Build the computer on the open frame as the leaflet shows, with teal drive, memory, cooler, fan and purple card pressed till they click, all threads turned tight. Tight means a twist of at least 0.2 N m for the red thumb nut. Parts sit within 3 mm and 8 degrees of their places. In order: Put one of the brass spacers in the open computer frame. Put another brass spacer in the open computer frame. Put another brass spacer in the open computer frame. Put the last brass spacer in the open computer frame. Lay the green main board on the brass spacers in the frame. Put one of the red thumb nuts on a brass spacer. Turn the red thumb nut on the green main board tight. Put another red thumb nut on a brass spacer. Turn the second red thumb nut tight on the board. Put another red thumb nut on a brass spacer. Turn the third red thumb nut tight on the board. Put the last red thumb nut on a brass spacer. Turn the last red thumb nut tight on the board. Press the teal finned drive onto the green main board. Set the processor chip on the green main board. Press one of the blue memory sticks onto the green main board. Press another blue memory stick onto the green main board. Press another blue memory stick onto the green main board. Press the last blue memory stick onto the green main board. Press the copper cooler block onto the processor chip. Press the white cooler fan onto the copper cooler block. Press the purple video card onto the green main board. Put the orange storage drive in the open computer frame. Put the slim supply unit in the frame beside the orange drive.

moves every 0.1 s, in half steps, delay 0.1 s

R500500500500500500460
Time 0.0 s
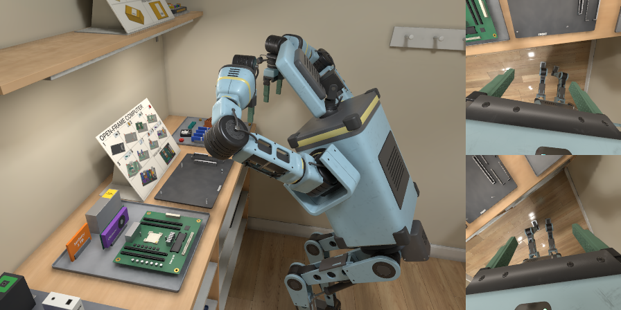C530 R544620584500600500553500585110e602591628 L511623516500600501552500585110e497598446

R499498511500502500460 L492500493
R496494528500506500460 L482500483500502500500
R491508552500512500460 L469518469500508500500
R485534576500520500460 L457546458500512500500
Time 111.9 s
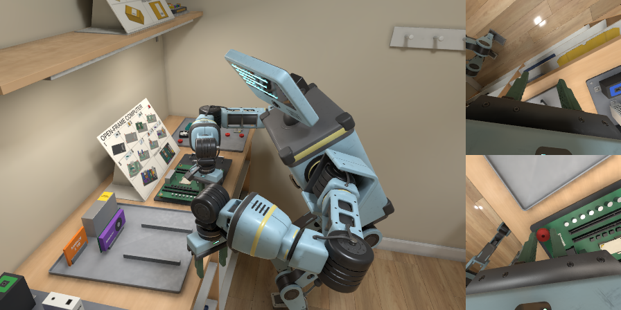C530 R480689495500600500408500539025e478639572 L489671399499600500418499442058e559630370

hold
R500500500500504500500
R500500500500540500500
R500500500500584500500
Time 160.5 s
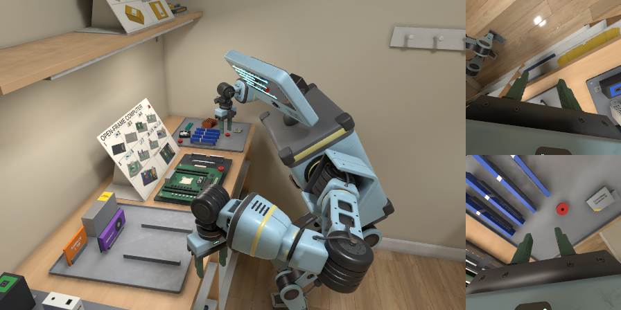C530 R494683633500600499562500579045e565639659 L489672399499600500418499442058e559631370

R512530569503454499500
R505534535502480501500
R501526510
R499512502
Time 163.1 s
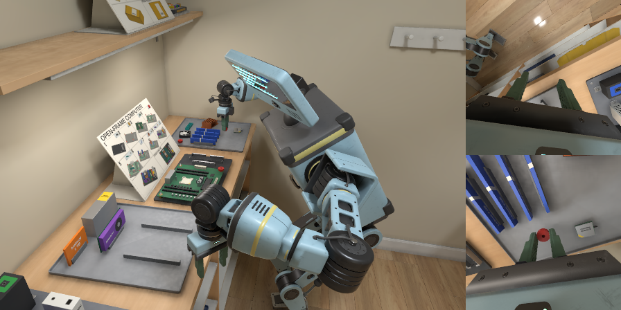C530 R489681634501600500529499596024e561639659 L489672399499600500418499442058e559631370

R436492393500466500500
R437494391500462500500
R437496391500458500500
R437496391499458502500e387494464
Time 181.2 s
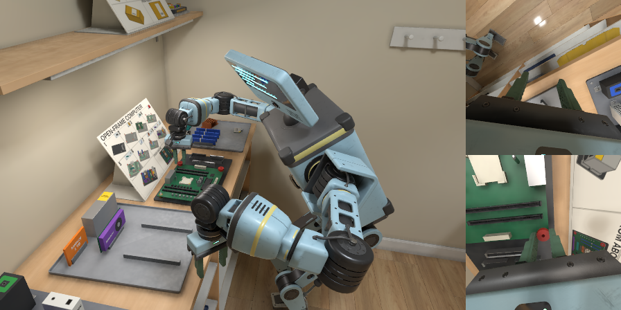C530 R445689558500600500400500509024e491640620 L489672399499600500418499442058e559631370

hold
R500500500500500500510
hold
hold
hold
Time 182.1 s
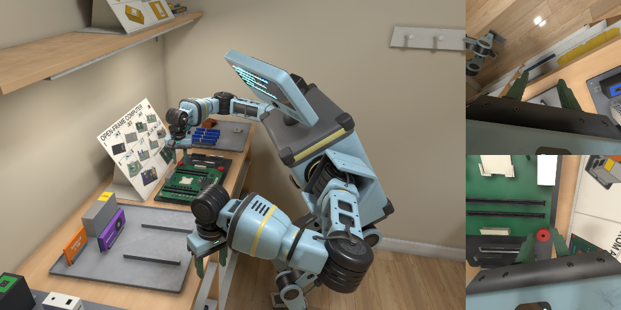C530 R445689558500600500401500485034e491640620 L489672399499600500418499442058e559631370

R500500500500386500500e500496500
R500500500500386500500
R500500500500384500500
R500500500500384500500
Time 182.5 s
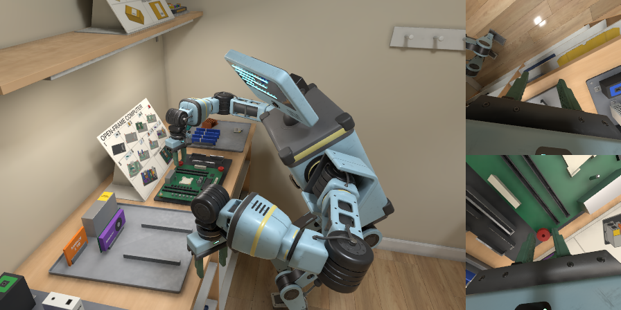C530 R445689558500600500446500416034e491640620 L489671399499600500418499442058e559630370

R500500500500384500500e500496500
R500500500500384500500
R500500500500384500500
R500500500500384500500
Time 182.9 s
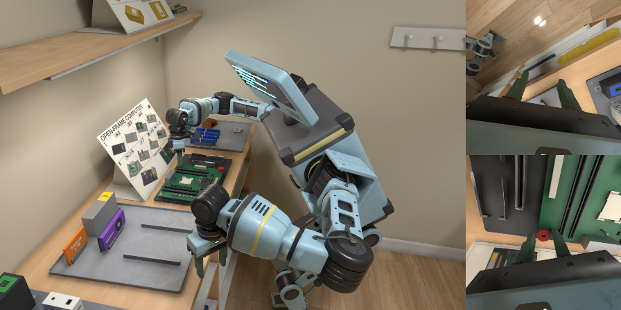C530 R445689558500600500528500404034e491640620 L489672399499600500418499442058e559630370

R500500500500386500500
R500500500500386500500e500496500
R500500500500384500500
R500498500500384500500
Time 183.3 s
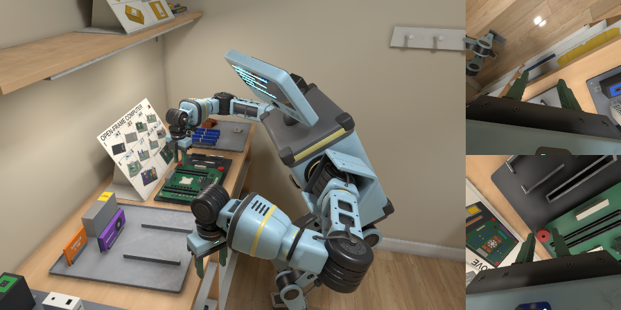C530 R445689558500600500591500458034e491640620 L489672399499600500418499442058e559630370

R500500500500386500500
R500500500500384500500
R500500500500384500500e500494500
R500500500500384500500
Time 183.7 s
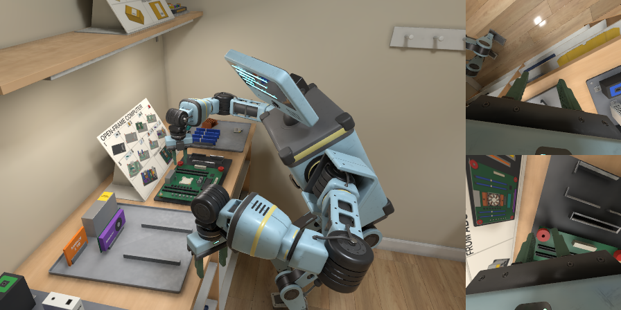C530 R445689558500600500591500541034e491640620 L489672399499600500418499442058e559630370

R499500502500384500500
R500502500501386498500
R500500500500386500500
R500500500500384500500e500496500
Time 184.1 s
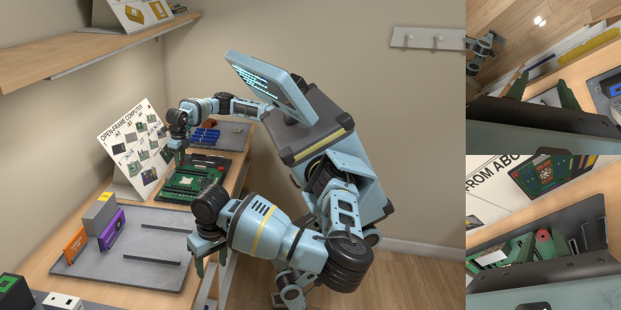C530 R445689558500600500519500598034e491640620 L489672399499600500418499442058e559630370

R500500500500384500500
R500498500500404500466
R500500500500446500500
hold
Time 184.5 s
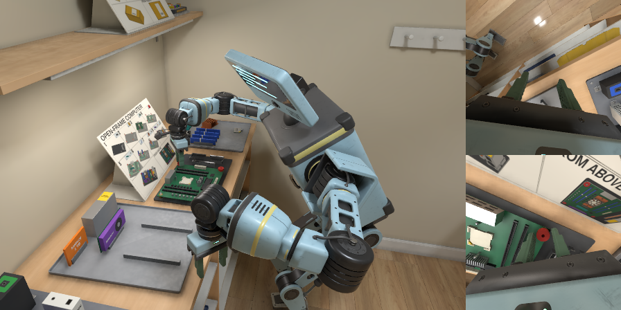C530 R445689558500600500451500587027e491640620 L489672399499600500418499442058e559630370

hold
R499500502500518500500
R500500500500562500500
R499500502500600500500
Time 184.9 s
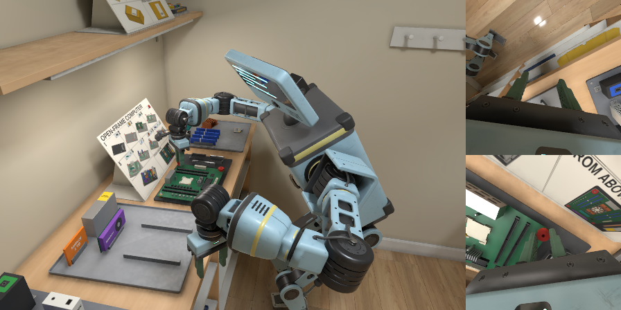C530 R445689558500600500448500585024e491640620 L489672399499600500418499442058e559630370

R499500502500614500500e500494500
R499500502500616500500
R499500502500616500500
R499500502500616500500
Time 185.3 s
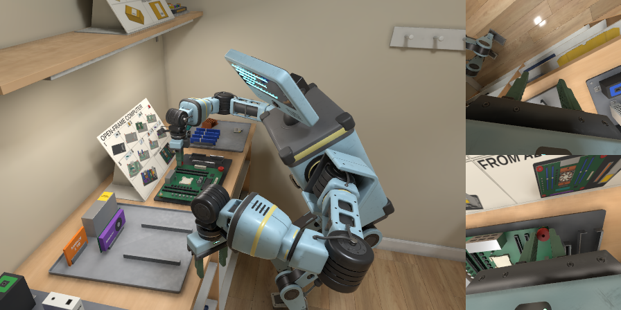C530 R445689558500600500524500597024e491640620 L489671399499600500418499442058e559630370

R499500502500614500500
R499500502500614500500e500496500
R499500502500616500500
R499500502500616500500
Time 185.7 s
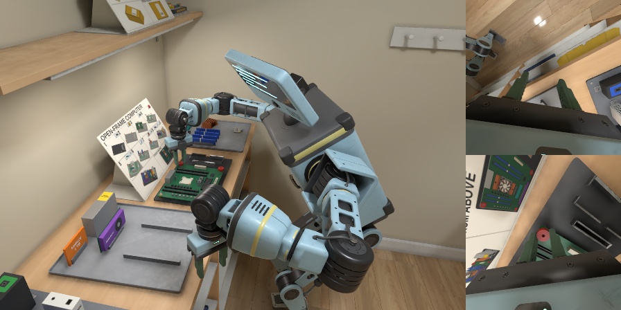C530 R445689558500600500589500546024e491640620 L489672399499600500418499442058e559630370

R499500502500616500500
R499500502500616500500e500496500
R499500502500616500500
R501500503500616500500
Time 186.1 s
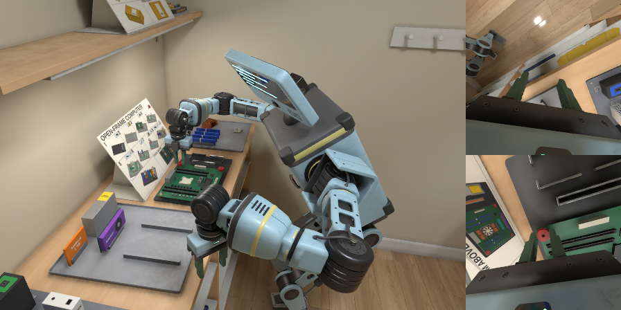C530 R445689558500600500588500453024e491640620 L489672399499600500418499442058e559630370

R500500500500616500500
R500500500498616499500
R500500500498616499500e498496499
R500500500498614499500
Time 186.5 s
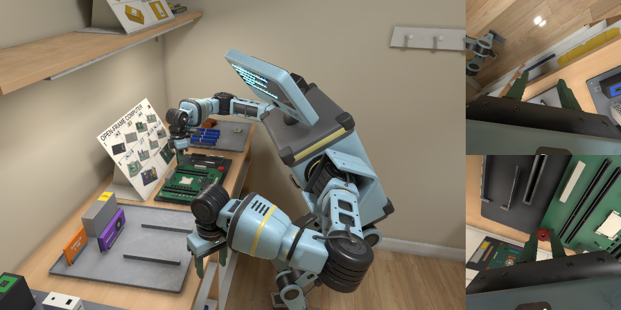C530 R445689558500600500532500405024e491640620 L489672399499600500418499442058e559630370

R500500500498616499500
R500500500500616500500
R500500500500616500500
R500500500500614500500e500498500
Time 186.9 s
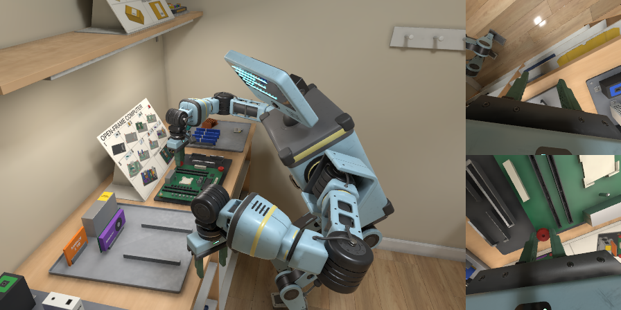C530 R445689558500600500450500414024e491640620 L489671399499600500418499442058e559631370

R500500500500616500500
R500500500500616500500
R500500500500604500500
R500500500500564500500
